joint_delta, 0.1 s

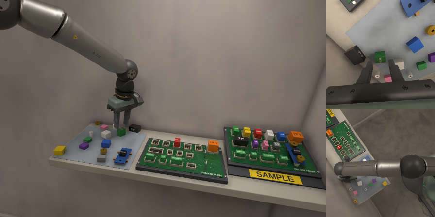R joints -15 45 -9 78 19 59 78, 641 136 54, -3 17 -99, -98 -18 0, 37. Torso joints 509. Base. Camera 323 -486 401, 61 70 -37, 77 -63 6

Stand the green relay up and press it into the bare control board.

R500515502508505476499500
